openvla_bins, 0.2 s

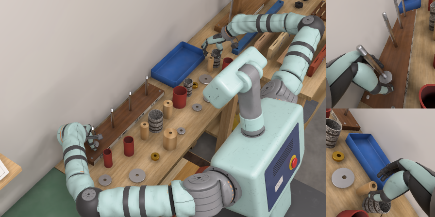R 205 -227 1959, -2 69 72, -94 -26 21, 38, tips 13 14 105, 18 65 106, 4 64 105. L -250 122 1681, 27 63 73, 18 71 -68, 45, tips 12 -11 105, 17 -67 105, 4 -72 106. Base. Camera 1350, 3 -69 -72

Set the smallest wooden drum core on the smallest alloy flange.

127 136 138 128 128 128 119 128 128 128 128 128 128 128 128 128 128 111 111 128 128 128 143 128 128 128 128 128 128 128 132 128 128 128 128
